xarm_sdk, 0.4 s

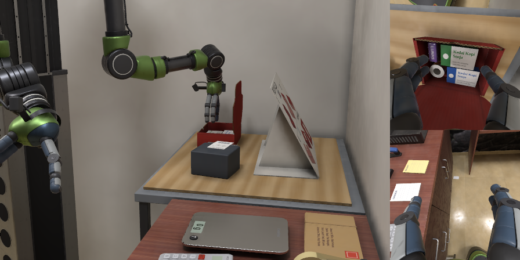R 541 -458 198, 38 -66 -64, -87 -50 0, 126, tips 0 -75 146, 12 74 147, -12 74 147. L 238 554 99, 7 -16 -98, -39 90 -18, 99, tips 0 59 145, 12 -57 147, -12 -57 147. Base. Camera 1241 -867 468, -59 77 -23, 79 61 0
right.set_servo_cartesian([540.7, -457.8, 197.6, 179.7, -49.9, -59.7])
right.set_gripper_position(850)
right.move_thumb(0.0, -74.9, 145.6)
right.move_index(11.5, 73.6, 146.7)
right.move_middle(-11.5, 73.6, 146.7)
left.set_servo_cartesian([237.6, 554.5, 99.3, -169.9, 0.1, -156.4])
left.set_gripper_position(669)
left.move_thumb(0.0, 59.0, 145.2)
left.move_index(11.5, -57.4, 146.8)
left.move_middle(-11.5, -57.2, 146.9)
base.move(0.0, 0.0, 0.0)

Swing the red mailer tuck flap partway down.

right.set_servo_cartesian([540.8, -457.6, 197.6, 179.7, -49.9, -59.7])
left.set_servo_cartesian([237.8, 554.3, 104.6, -169.8, 0.0, -156.4])
left.set_gripper_position(668)
left.move_thumb(0.0, 58.5, 145.1)
left.move_index(11.5, -58.0, 146.7)
left.move_middle(-11.5, -57.9, 146.8)
base.move(0.1, -0.2, 0.0)
